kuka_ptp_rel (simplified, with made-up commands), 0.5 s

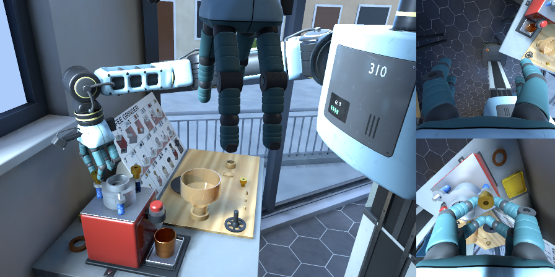R joints 76 24 -72 52 -109 97 -102, 596 -232 223, -8 -6 -99, 61 -79 0, 18, tips 19 -16 130, 19 18 130, -19 5 127, -19 -6 126. L joints 142 43 -109 107 -50 97 -30, 383 153 506, 0 0 -100, 0 -100 0, 112, tips 19 66 131, 19 -66 131, -19 -66 131, -19 66 131. Torso joints 785. Base. Camera 460 435 605, -17 -89 -42, -98 17 3

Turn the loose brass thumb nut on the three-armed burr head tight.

R: PTP_REL {A1 -2.35, A2 -0.04, A3 5.22, A4 0.53, A5 0.80, A6 -0.94, A7 59.52}
R: GRIP(3.2)
R: SET_thumb({thumb_x -0.1, thumb_y -1.0, thumb_z 0.1})
R: SET_index({index_x 0.0, index_y 0.5, index_z 1.0})
R: SET_ring({ring_x 0.0, ring_y -1.6, ring_z 1.6})
L: PTP_REL {A1 0.08, A2 0.04, A3 0.04, A4 0.12, A5 0.05, A6 0.00, A7 0.10}
